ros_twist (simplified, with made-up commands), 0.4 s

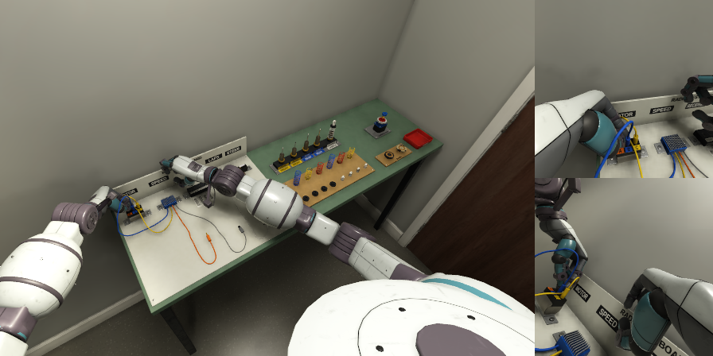R 953 4 922, 59 36 -72, 61 38 70, 9, tips 24 37 133, 26 79 135, 9 54 92. L 923 177 889, 2 -51 -86, -100 -8 3, 0, tips 16 -60 148, 26 -66 154, 9 -56 78. Base. Camera 179 145 1769, 52 -39 -76, -55 -83 5

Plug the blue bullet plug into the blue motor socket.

right_twist: {linear: {x: 0.000, y: 0.000, z: 0.000}, angular: {x: 0.00, y: 0.00, z: 0.00}}
right_gripper: {position: 0.009}
right_thumb: {thumb_x: 0.000, thumb_y: 0.000, thumb_z: 0.000}
right_index: {index_x: 0.000, index_y: 0.000, index_z: 0.000}
right_middle: {middle_x: 0.000, middle_y: 0.000, middle_z: 0.000}
left_twist: {linear: {x: 0.001, y: 0.001, z: 0.000}, angular: {x: 0.00, y: 0.00, z: 0.00}}
left_gripper: {position: 0.000}
left_thumb: {thumb_x: 0.000, thumb_y: 0.000, thumb_z: 0.000}
left_index: {index_x: 0.000, index_y: 0.000, index_z: 0.000}
left_middle: {middle_x: 0.000, middle_y: 0.000, middle_z: 0.000}
cmd_vel: {linear: {x: 0.000, y: 0.000}, angular: {z: 0.000}}
